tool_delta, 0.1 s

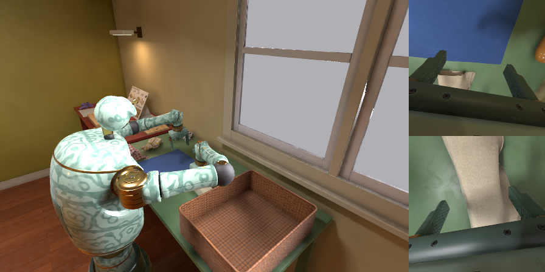R -35 731 997, -12 97 20, 79 -3 61, 102. L -158 664 1253, 7 100 6, 84 -9 54, 99. Base. Camera 819, 0 43 90, 100 0 0

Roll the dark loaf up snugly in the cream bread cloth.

R499500507 B500500500
